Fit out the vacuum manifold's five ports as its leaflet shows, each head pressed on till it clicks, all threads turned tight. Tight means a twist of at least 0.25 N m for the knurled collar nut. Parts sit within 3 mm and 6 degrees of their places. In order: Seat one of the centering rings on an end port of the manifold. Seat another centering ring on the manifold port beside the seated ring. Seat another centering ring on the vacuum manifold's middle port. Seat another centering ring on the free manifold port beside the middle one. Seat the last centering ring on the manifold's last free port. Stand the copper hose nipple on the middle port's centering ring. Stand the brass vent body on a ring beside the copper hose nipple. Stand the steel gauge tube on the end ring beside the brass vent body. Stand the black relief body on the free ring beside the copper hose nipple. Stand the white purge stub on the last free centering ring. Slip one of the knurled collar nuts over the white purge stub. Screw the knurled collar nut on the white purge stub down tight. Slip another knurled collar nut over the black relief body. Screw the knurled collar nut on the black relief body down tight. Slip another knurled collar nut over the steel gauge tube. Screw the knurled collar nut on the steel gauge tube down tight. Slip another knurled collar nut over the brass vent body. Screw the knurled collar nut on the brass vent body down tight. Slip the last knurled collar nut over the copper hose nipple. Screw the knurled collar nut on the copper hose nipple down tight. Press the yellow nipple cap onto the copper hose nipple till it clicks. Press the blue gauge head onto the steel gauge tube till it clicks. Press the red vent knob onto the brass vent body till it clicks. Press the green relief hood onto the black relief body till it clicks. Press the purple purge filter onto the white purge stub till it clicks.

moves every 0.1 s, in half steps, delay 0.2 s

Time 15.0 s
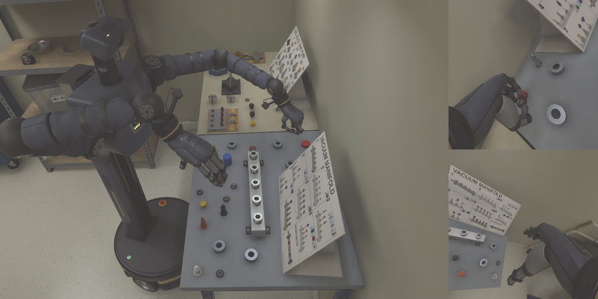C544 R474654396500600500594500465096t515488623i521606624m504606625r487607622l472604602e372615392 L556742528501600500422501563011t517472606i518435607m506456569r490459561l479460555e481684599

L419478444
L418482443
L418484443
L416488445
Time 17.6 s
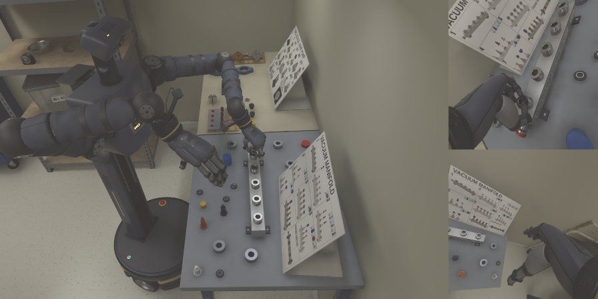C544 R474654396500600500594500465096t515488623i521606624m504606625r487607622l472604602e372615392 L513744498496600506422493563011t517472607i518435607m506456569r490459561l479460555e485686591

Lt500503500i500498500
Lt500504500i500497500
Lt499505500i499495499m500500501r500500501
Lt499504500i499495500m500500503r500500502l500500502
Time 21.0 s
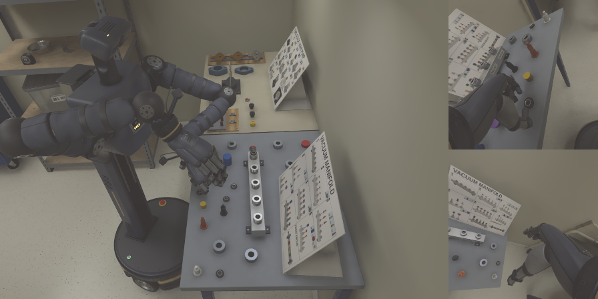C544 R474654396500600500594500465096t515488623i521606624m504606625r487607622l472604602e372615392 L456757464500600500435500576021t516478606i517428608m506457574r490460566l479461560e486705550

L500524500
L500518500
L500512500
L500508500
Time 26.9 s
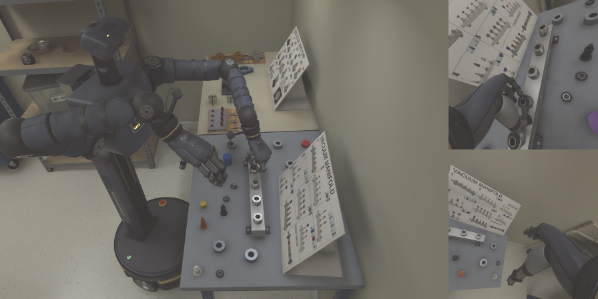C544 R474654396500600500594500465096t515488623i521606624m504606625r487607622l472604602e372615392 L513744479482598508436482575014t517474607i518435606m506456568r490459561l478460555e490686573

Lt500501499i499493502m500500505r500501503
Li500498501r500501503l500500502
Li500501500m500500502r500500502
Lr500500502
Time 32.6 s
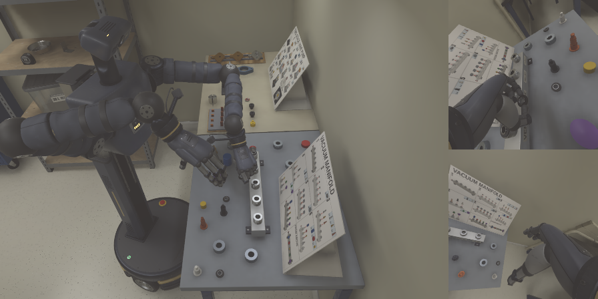C544 R474654396500600500594500465096t515488623i521606624m504606625r487607622l472604602e372615392 L502742464500600500464500593012t517473606i517434608m506457569r490459561l478460555e491688568

L542488481e502494477
L528502489e501498486
L514506495e500500493
Lt501499500i501503499m500500499
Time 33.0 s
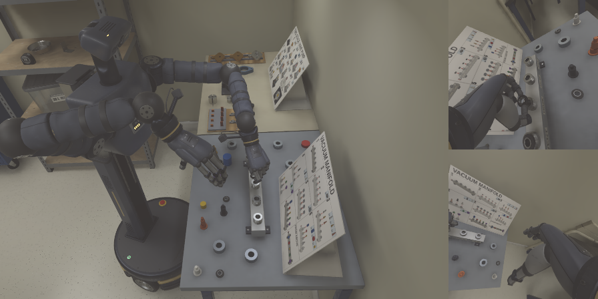C544 R474654395500600500594500465096t515488623i521606624m504606625r487607622l472604602e372615392 L512737459500600500464500593012t517473606i517434608m506457569r490459561l478460555e492683562

hold
hold
L497512500
L497524500
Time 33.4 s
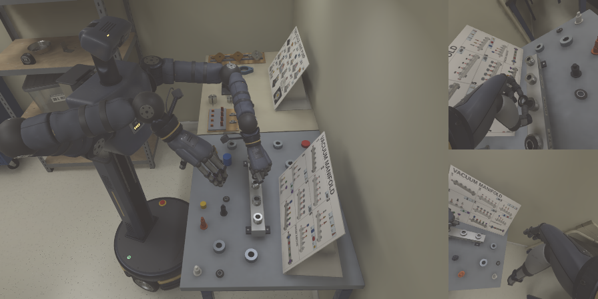C544 R474654396500600500594500465096t515488623i521606624m504606625r487607622l472604602e372615392 L513738459500600500464500593012t518473607i518435608m506457568r490459561l478460555e492683561

L500528500t500498499i500503499
L500524500i500503499
L499520502
L500514500
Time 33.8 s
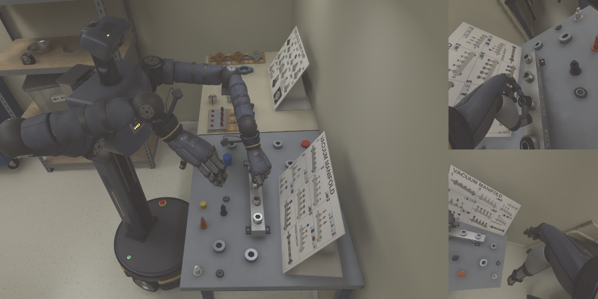C544 R474654396500600500594500465096t515488623i521606624m504606625r487607622l472604602e372615392 L513742459500600500464500593011t518473607i518436607m506457568r490459561l478460555e492686560

L500506500
hold
hold
hold
L500504503
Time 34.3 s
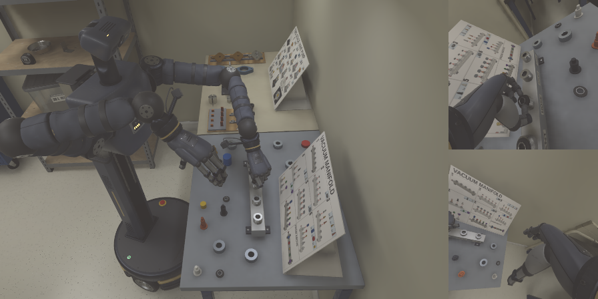C544 R474654396500600500594500465096t515488623i521606624m504606625r487607622l472604602e372615392 L513744459500600500464500593011t518472606i518436607m506457568r490459561l478460555e492687560

hold
hold
L500504503
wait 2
Lt499500500i500502500
Lt500501500i500501500
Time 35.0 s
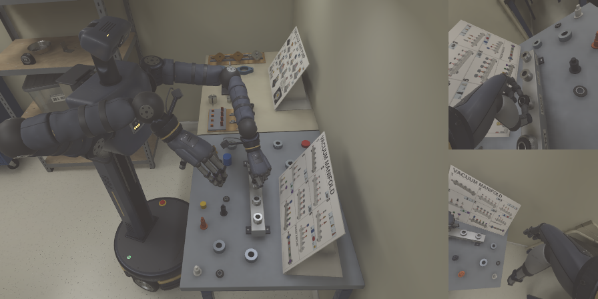C544 R474654396500600500594500465096t515488623i521606624m504606625r487607622l472604602e372615392 L513744459500600500464500593011t518472606i518435608m506457568r490459561l478460555e492687560

Lt500502500i500499500
Lt500503500i500497499
Lt500504500i500496500
Lt499504500i499493500m500500502r500500501l500500501
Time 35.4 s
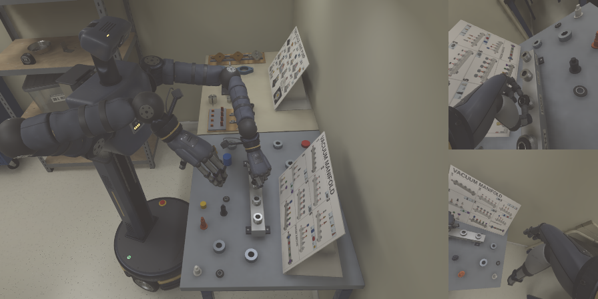C544 R474654396500600500594500465096t515488623i521606624m504606625r487607622l472604602e372615392 L513744459500600500464500593012t518473606i517435608m506457568r490459561l478460555e492687560

Lt499503500i499493501m500500504r500500502l500500502
Lm500500505r500501503
Li500499500r500501503l500500502
Li500501500m500500502r500500502
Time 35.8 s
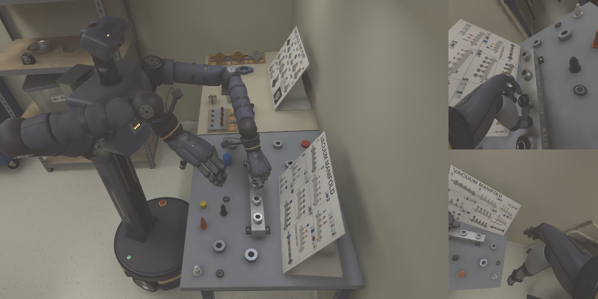C544 R474654396500600500594500465096t515488623i521606624m504606625r487607622l472604602e372615392 L513745459500600500464500593020t517478606i517428607m506457570r490459562l478460556e492687561

Lr500500502
Li500501500m500500501l501500501
hold
L497488500l501501501
L496468499499498502500
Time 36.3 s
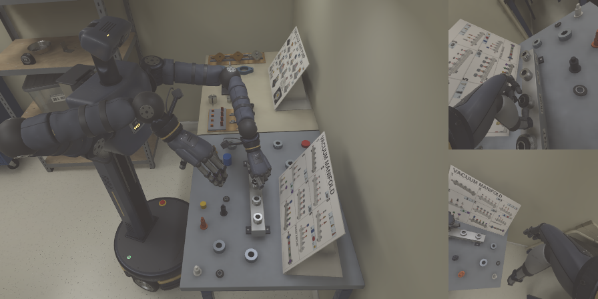C544 R474654396500600500594500465096t515488623i521606624m504606625r487607622l472604602e372615392 L513745459500600500464500593021t517478606i517428608m506457574r490460566l478460558e492687561

L474464495499490502500
L438482489500480500500
L415508484501474498500
L409530482500472500500
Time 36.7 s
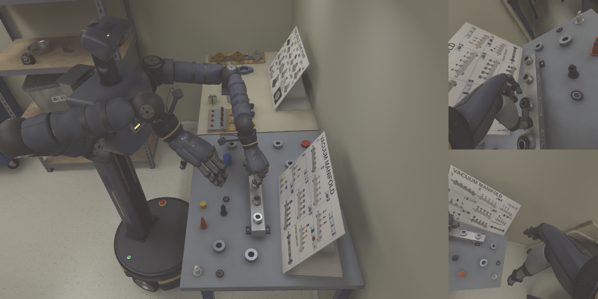C544 R474654396500600500594500465096t515488623i521606624m504606625r487607622l472604602e372615392 L509739459499600499459500591021t517478606i517428608m506457574r490460566l479461559e492685561

L416548482500472500500e493534462
L426560485500474500500
L442560487500480500500
L463554492500488500500
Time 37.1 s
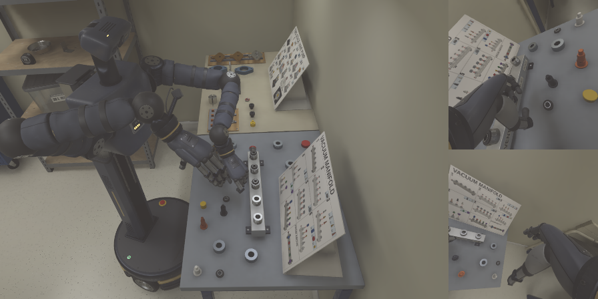C544 R474654396500600500594500465096t515488623i521606624m504606625r487607622l472604602e372615392 L490747455500600499441501581021t517478606i517428608m506457574r490460566l479461559e491690556

L482536497500494500500
L494516501
hold
L500500500
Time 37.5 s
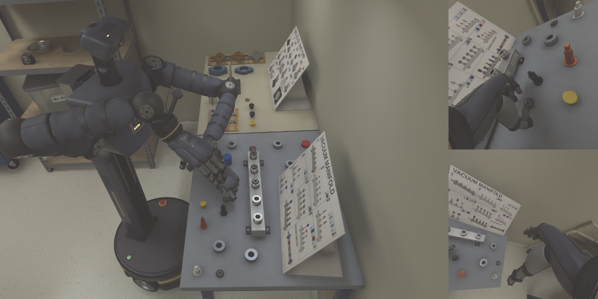C544 R474654396500600500594500465096t515488623i521606624m504606625r487607622l472604602e372615392 L483757453500600499435501576021t517478606i517428608m506457574r490460566l479461559e488699550

hold
L500506500
L500518500502500501500
L500526500
L500526500
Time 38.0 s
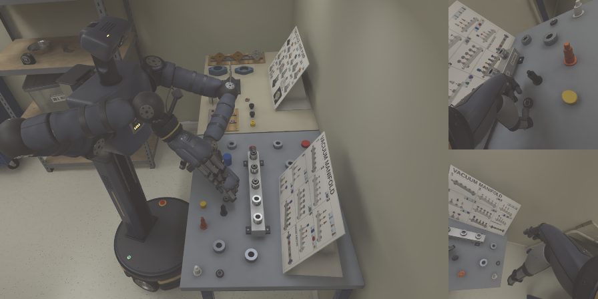C544 R474654396500600500594500465096t515488623i521606624m504606625r487607622l472604602e372615392 L483758453500600500435500576021t517478606i517428608m506457574r490460566l479461559e488699550

L500522500
L500518500
L500510500
hold
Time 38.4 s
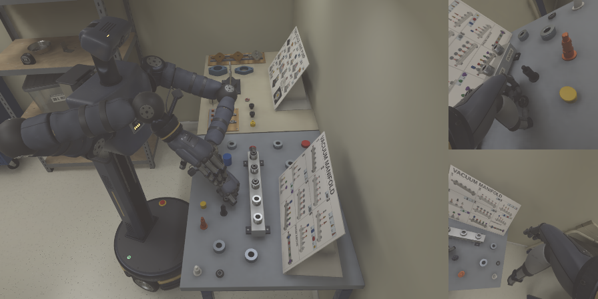C544 R474654396500600500594500465096t515488623i521606624m504606625r487607622l472604602e372615392 L483763453500600500435500576021t517478606i517428608m506457574r490460566l479461559e487702550

hold
Lt500495500i500504501
L499504502
Li500504501
Li500504501
